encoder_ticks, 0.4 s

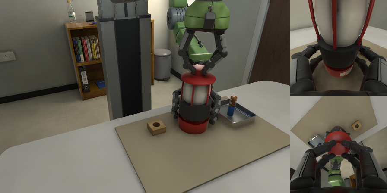R joints -17 29 35 47 60 -148 -159, 596 -42 190, -4 0 -100, -56 -83 2, 10, tips 20 -12 144, 18 14 145, -18 14 145, -18 -16 145. L joints -14 3 0 73 92 -30 6, 597 -40 50, 74 -62 -26, -65 -76 0, 83, tips 18 50 147, 18 -48 147, -18 -51 147, -18 49 147. Torso joints 753. Base. Camera 966 -344 372, -80 34 -50, 40 92 -2
1859,2374,2442,2588,2736,367,238,10,20,-12,144,18,14,145,-18,14,145,-18,-16,145,1891,2078,2049,2881,3095,1711,2119,83,18,50,147,18,-48,147,-18,-51,147,-18,49,147,753,0,0,2048

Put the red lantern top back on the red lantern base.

1859,2376,2428,2594,2723,383,225,0,18,8,134,18,-19,125,-18,-19,125,-18,20,124,1891,2078,2049,2881,3096,1711,2119,64,18,48,147,18,-37,147,-18,-39,147,-18,38,147,753,0,0,2048
